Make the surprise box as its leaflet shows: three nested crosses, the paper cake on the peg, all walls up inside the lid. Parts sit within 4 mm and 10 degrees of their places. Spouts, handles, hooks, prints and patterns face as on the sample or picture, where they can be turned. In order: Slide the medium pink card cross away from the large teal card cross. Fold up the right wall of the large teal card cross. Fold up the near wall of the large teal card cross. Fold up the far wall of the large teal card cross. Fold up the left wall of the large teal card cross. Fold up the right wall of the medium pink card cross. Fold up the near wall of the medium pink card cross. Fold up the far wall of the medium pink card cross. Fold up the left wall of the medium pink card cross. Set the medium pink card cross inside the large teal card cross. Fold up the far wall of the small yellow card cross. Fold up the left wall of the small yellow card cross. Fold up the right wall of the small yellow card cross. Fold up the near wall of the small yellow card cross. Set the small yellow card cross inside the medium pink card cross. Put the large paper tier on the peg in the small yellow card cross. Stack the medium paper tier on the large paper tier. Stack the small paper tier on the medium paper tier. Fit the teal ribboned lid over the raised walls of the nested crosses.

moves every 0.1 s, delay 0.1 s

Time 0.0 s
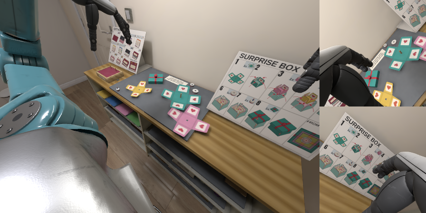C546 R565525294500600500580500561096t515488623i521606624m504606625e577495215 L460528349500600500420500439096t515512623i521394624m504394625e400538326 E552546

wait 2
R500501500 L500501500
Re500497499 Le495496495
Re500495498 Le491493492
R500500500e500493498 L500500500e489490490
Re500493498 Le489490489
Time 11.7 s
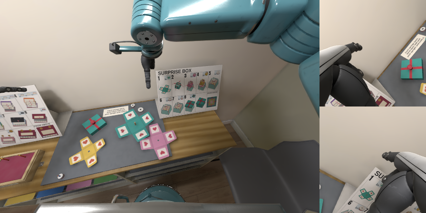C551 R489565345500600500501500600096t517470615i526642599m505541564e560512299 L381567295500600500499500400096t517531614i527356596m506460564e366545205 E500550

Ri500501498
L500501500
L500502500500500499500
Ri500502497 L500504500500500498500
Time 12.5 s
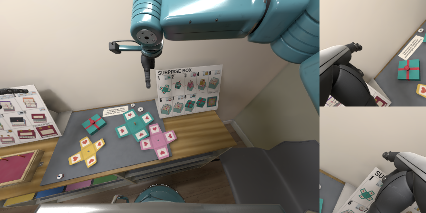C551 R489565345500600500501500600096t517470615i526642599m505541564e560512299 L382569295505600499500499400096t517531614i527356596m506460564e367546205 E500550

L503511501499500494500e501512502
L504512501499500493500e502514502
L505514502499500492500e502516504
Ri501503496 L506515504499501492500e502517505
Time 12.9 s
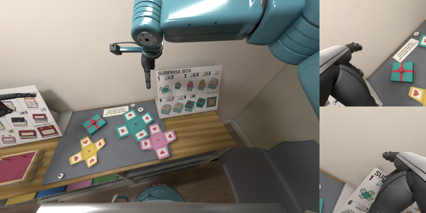C551 R489566345500600500501500600096t517470615i526642599m505541564e560513300 L383575296514599498500498400096t517531614i527356596m506460564e367553206 E500550

L508517504498502491500e502519507
L511515506498502491500e502518508
L514517506498503490500e502518510
L516517508498503489500e503520512
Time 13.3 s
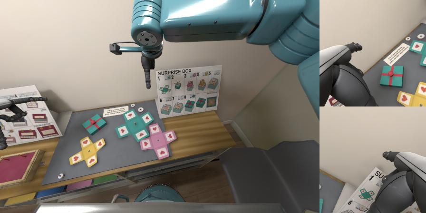C551 R489566345500600500501500600096t517470615i527643598m505541564e560513300 L388582298527596494497495400096t517531614i527356596m506460564e368560209 E500550

L519518509498504489500e504522514
L522517510498505489500e504521516
L525516512498507489500e504520519
L528515513498508489500e505520523
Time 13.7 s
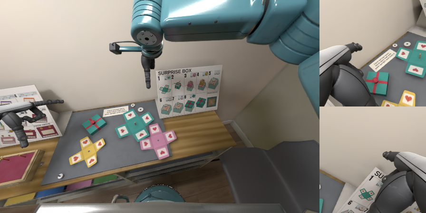C551 R489565345500600500501500600096t517470615i527643598m505541564e560512300 L397588301541591489489493401096t517531614i527356596m506460564e369568214 E500550

L531514514498509490500e505519524
L534513514498509490500e506517526
L536511514498510491500e507516528
L538509514498512492500e507514531
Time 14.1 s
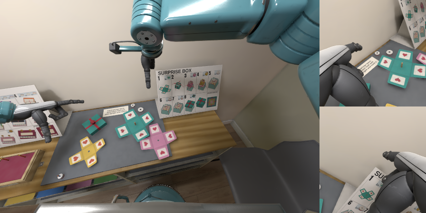C551 R489565345500600500501500600096t517470615i527643598m505541564e560512300 L410594306552583480475492403096t517531614i527356596m506460564e371575224 E500550

L540507514498513493500e507511533
L540505513498513494500e508508534
L541504511498514495500e508505535
L540503510498514497500e508502536
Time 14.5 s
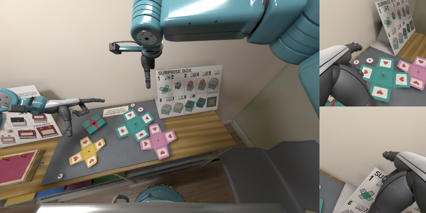C551 R489565345500600500501500600096t517470615i527643598m505541564e560512300 L427596311554577467457492410096t517531614i527356596m506460564e374580238 E500550

L539502509498515499500e509499537
L537500507498515500500e509495537
L534500505498515502500e508490536
L531501504498514504500e508487535
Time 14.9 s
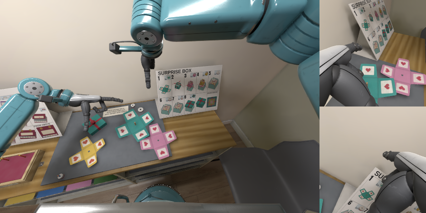C551 R489565345500600500501500600096t517470615i527643598m505541564e560512300 L444597314544576451436489424096t517531614i527356596m506460564e379578257 E500550

L527501504498513506500e508484533
L522501503499513507500e507481532
L518501502499513508500e507479530
L513502502499511509500e507477527
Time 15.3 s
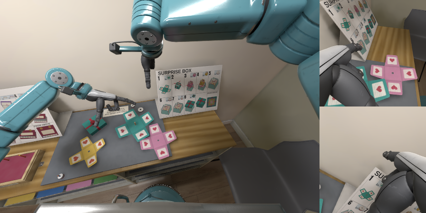C551 R489565345500600500501500600096t517470615i527643598m505541564e560512300 L453597315526578443424480438096t517531614i527356596m506460564e382571271 E500550

L508502503499510511500e507474525
L504502503500509512500e506472522
L499501504500508512500e506471520
L495501505500506513500e505472516
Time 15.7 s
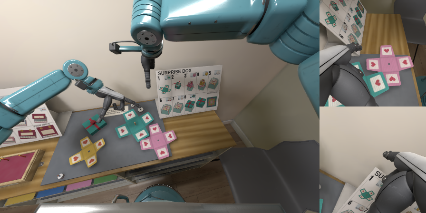C551 R489565345500600500501500600096t517470615i527643598m505541564e560512300 L455598316508580440421468448096t517531614i527356596m506460564e384563278 E500550

L490500506500505513500e505470514
L487499507501504513500e505470512
L484498508501502513500e504470510
L482497508501501513500e504472508
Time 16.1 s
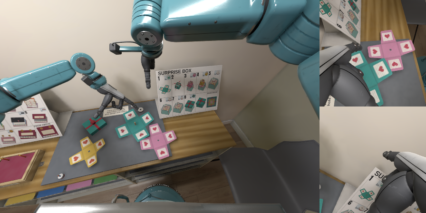C551 R489565345500600500501500600096t517470615i527643597m505541564e560512300 L449598319489580441425454453096t517531614i527356596m506460564e387551285 E500550

L481495508501501513500e504473506
L480494508501500512500e504474504
L479494507501499511500e503475502
L479493507501499510500e502476500
